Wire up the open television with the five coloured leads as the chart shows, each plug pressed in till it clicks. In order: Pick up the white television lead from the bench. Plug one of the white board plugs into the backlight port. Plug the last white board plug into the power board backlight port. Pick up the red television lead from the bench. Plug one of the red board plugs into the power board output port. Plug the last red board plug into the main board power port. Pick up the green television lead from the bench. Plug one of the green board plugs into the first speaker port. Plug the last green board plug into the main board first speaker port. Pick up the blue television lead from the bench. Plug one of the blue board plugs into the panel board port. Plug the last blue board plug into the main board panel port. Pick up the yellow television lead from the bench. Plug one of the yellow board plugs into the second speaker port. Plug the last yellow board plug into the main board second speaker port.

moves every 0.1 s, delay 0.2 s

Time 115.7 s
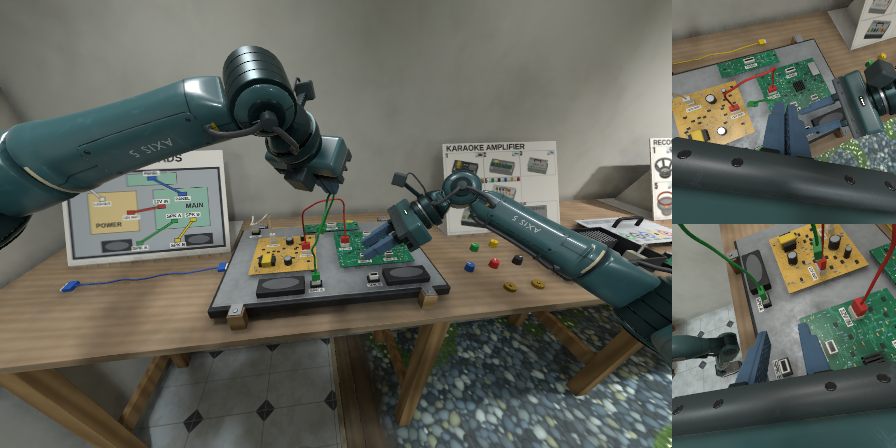C530 R518571350422563502502500600033e608560298 L499538353532571563589500455002e413521296

R519501507500504499500 L514507496500517500500
R519500507500504499500 L514506496500517500500e500508502
R517500506500504499500 L512506496500515500500
R514500504500503499500 L509506496500512500500
R510500503500502500500 L506504498500508500500
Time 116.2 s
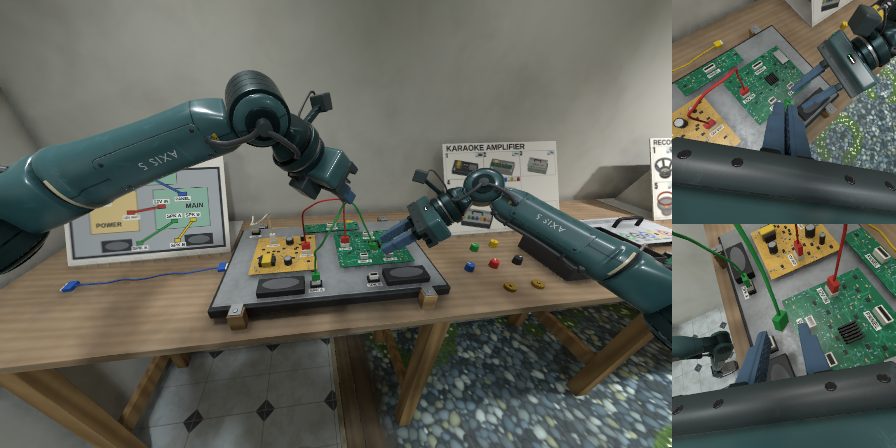C530 R528571354424564508510499600033e613558294 L506542350550571550570500429002e412527297

R506500502500501500500 L504502499500505500500
hold
L501500500500501500500
R500500501
hold
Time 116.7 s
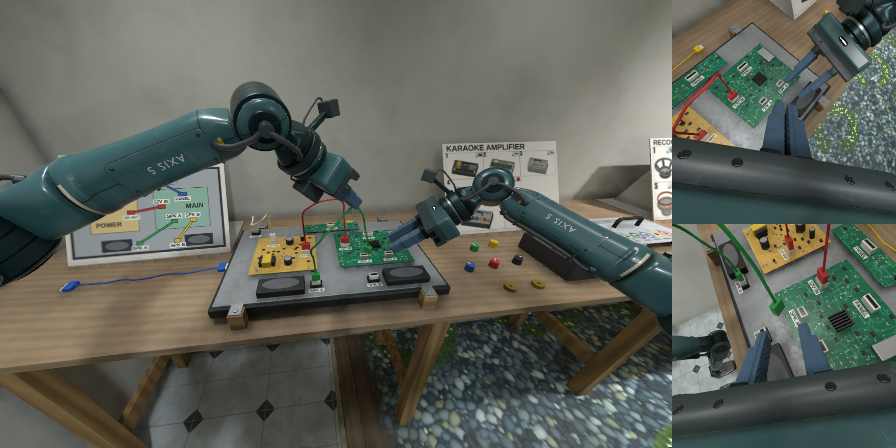C530 R532571356424564510512499599033e615558292 L509543349556571543561500421002e413529298

hold
hold
L500500499
R499500500
hold
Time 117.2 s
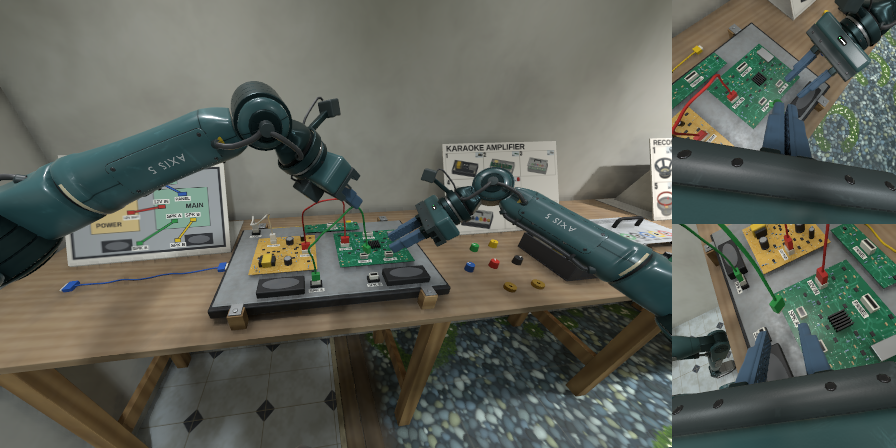C530 R532571356424564510512499599033e615558292 L509543349556571543561500421002e413529298

hold
L500500499
hold
R497501499499505500500
R493503498499512500500
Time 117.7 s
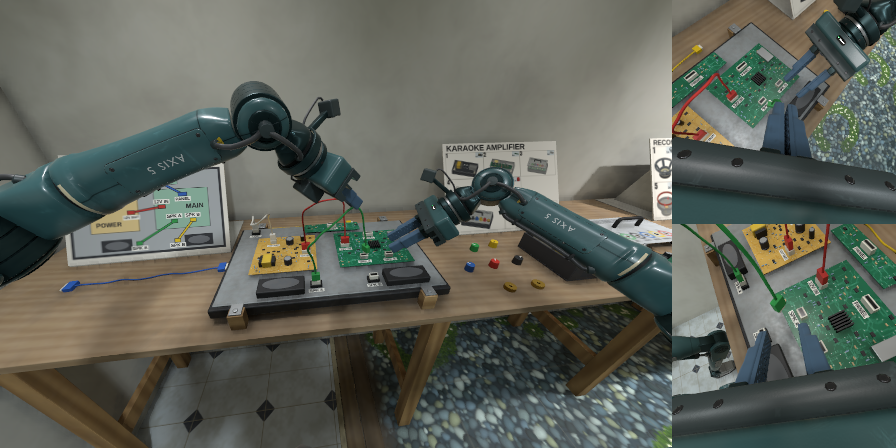C530 R532571356424564510512499599033e615558292 L509543349556571543561500421002e413529298

R490504498500517500500e509494491
R488504497500518500500
R488504497500518500500
R488504497500517500500
R488503499501517500500
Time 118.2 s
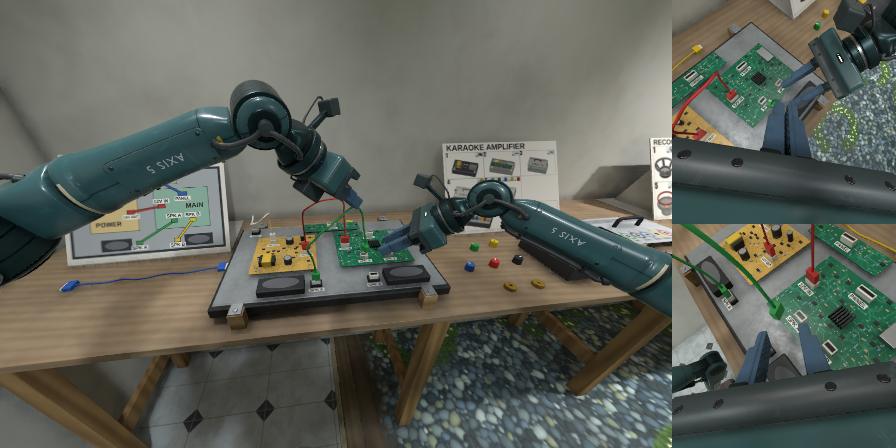C530 R527572355430565529538500593033e618556289 L509543349556571543561500421002e413529298

R486503503502517500500
R484503507504518500500
R484503509505517499500
R488501508504513499500
R494500505502507500500
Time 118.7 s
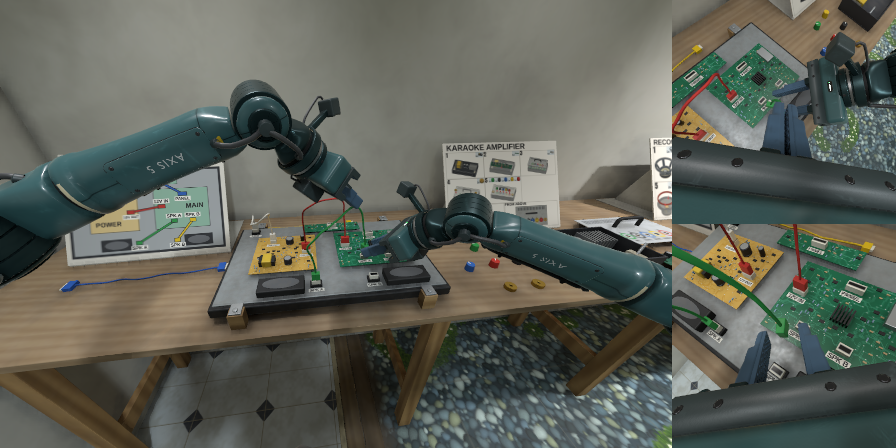C530 R519574356443563553566496575033e615556292 L509543349556571543561500421002e413529298

hold
hold
hold
R500500502
R500500503500500500467
hold
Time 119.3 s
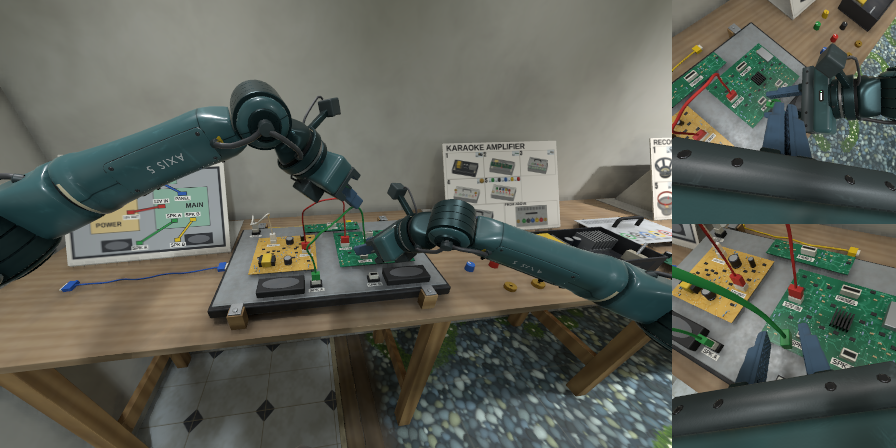C530 R517575358449562560573494568033e611558296 L509543349556571543561500421002e413529298

hold
hold
R500500501
hold
R500500500500499500500 L500501500
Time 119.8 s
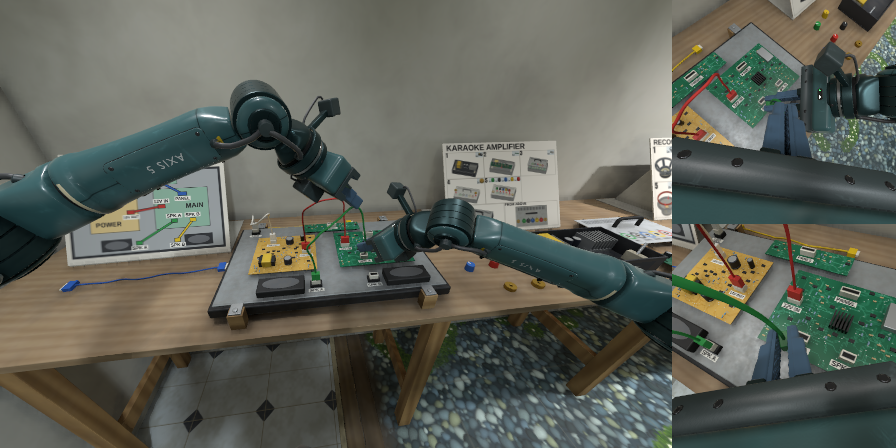C530 R517575359449562560573494568009e611558296 L509543349556571543561500421002e413529298

R500501499499492500500 L503508500
R501502499499486500500 L507514499
R502502499499483500500 L506511499
R501502499499483500500
R501501499499483500500
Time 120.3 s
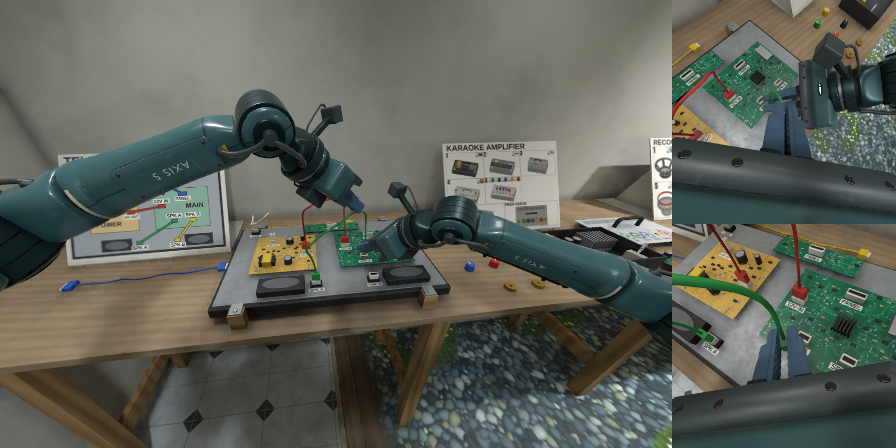C530 R517575359443562553565495576009e613557295 L511546349556571543561500421002e414531298

R501502499499483500500
R501502499499483500500
R500502499498483500500
R500502499498482500500
R501502499499482499500
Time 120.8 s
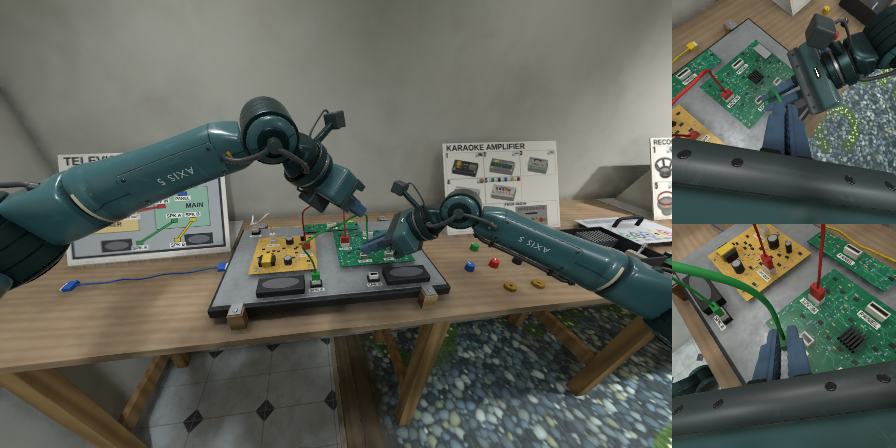C530 R517576358429563530536497593009e613558295 L511547349556571543561500421002e414531299

R501502499499483499500
R500502499499483500500
R500502498499483500500
R501502499499484500500
R501501499499490500500e491496508
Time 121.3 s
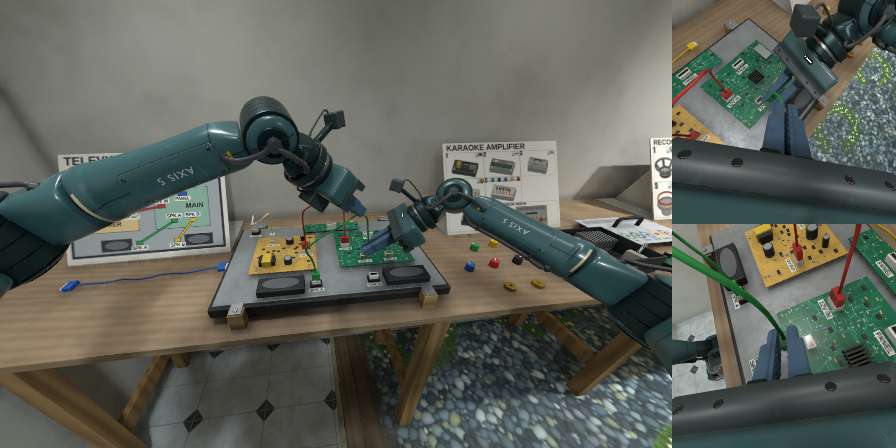C530 R518577357423564503503499600009e606560300 L511547349556571543561500421002e414531299

R500500500
hold
hold
R500502514501500500500 L499502511
R500503526 L498504519
